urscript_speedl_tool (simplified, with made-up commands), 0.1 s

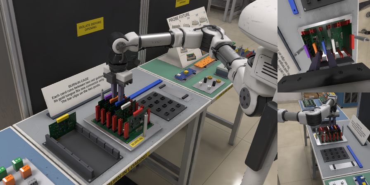R -56 599 943, 0 100 0, 76 0 -66, 23. Base. Camera 737, 2 52 85, 100 -5 0

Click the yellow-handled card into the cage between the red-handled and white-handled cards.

speedl(in_tool([-0.203, -0.077, -0.019, 0.00, 0.00, 0.00]), a=5)
rq_move(202)
set_base([0.000, 0.000, 0.00])
